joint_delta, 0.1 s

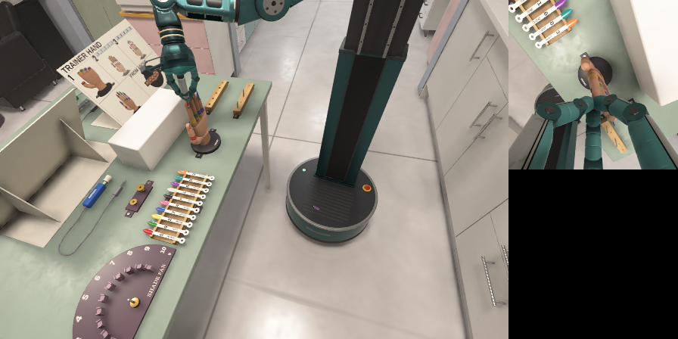R joints 60 59 43 39 -101 89, 427 -473 1105, 1 -8 -100, -79 -61 4, 0, tips 0 -7 152, 7 4 153, -6 4 152. Torso joints 826. Base. Camera 922 9 1556, -54 -30 -79, -41 91 -7

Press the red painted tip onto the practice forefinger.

R500501489499508494500t501510495i485489489m513494492
